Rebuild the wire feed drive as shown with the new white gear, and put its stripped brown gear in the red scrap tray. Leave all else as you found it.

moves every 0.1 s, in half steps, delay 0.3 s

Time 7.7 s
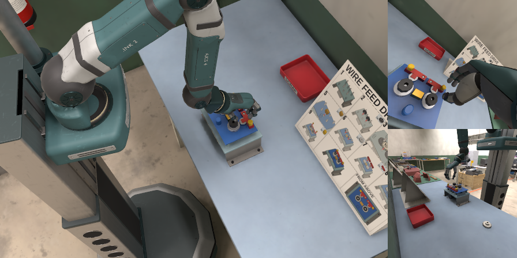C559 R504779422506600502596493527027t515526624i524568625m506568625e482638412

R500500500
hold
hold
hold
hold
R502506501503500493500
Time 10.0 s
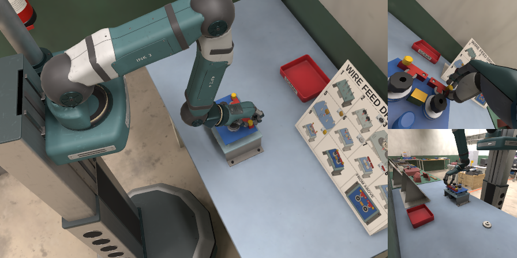C559 R508789423526596507593473526014t515533624i524561625m506562625e489660414

Rt501513497i499497499m500497498
Rt502523492i498493496m500492495
Rt503528488i498488495m499488494
Rt502519493i498491497m499491496
Rt501518493
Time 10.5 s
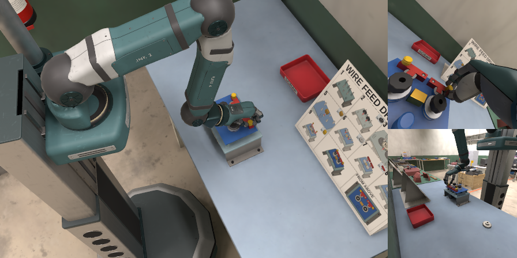C559 R508789423526596507593473526009t515535624i524558625m506559625e489660414

Rt501520492i498490496m500490495
Rt502523490i498488495m500489494
Rt502524489m500488494
hold
R502498501
R502494501
R502492501
R502492501
R502490501
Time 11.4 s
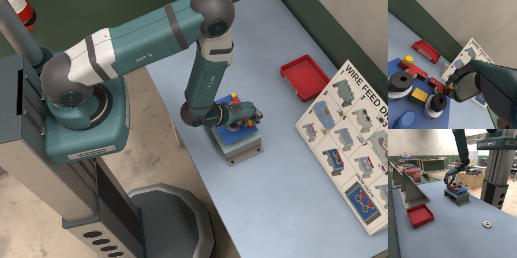C559 R508789423526596507593473526006t516537624i524558625m506558625e489660414

R502490501
R502494501
R502494501
R502492501
R500492500t501521492i498490496m500491496
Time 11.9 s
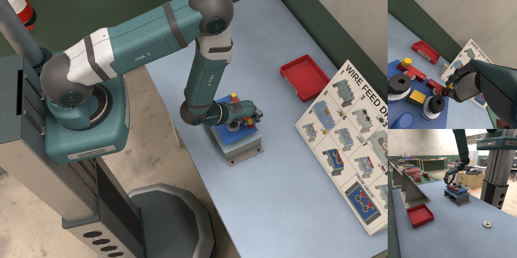C559 R508787423526596507593473526006t516536624i524557625m506557624e489658414

R500494500t500516494i498492497m500493497
R500496500
hold
hold
R501486496t500515495i498493498m500493497
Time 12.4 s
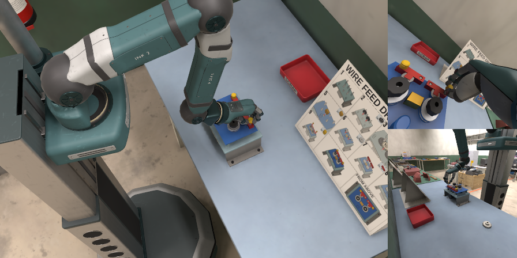C559 R509786423526596507593473526006t515536624i524557625m506558625e488657414

R506474490499504502500t500512496i499494498m500494497
R527472465499510504500t500511497i499495498m500495498
R545482440499518508500t500510497i499496498m500496498
R560490423498524510500t500509497
R566496414498524510500t500510497
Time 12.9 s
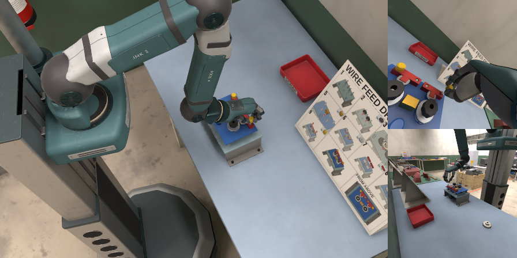C559 R509782422525597507593474525007t515536624i524557625m506558625e488653413

R567506412498524510500t500511497
R565514412498522510500t500512496i499495498m500495498
R562530413499522508500t500511497
R561544415500520506500i499495499
R557556419500518504500
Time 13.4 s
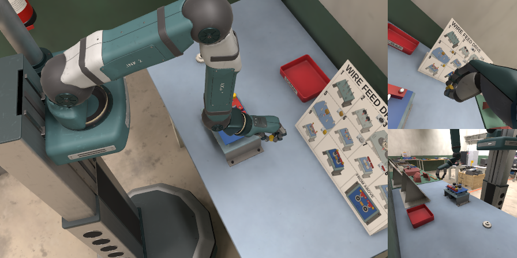C559 R524782402518598501598482506007t515536624i524558625m506558625e488647398

R556560423499516504500
R554562422499514504500
R554564422500514504500
R553564424500514504500
R551564430500512504500
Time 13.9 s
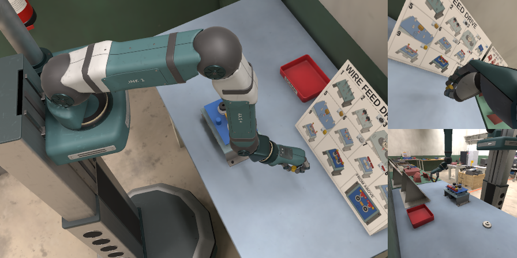C559 R539794382512599499599487490007t515536624i524558625m506558625e491657384

R538562446499508502500
R521560468500506500500t501510496m500495498
R508546486
R500530494
R499514497t500508497i499496498m500496498
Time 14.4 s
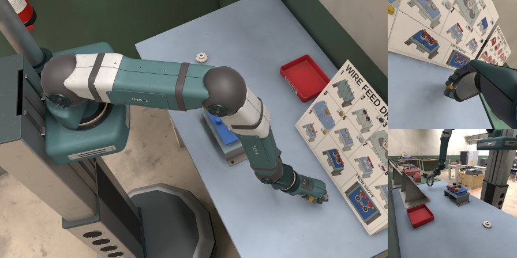C559 R551811366508600498598491480007t515536624i524558625m506558625e493675374

Rt500506499i499497499m500497499
hold
Rt500507498
Rt500505498i500498499m500498499
Rt500502500i500499500m500499500
